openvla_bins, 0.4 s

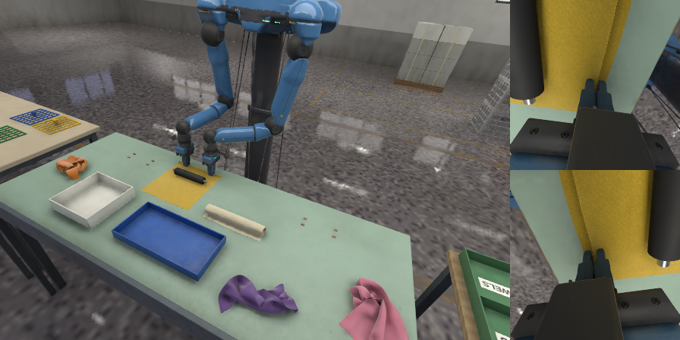R -386 -35 1395, -8 81 58, -43 49 -76, 7. L -235 16 1343, -8 81 58, 43 -50 75, 6. Base. Camera 824, 8 -81 -58

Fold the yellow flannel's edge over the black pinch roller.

127 129 126 129 128 128 5 127 129 126 128 129 127 2 128 128 128
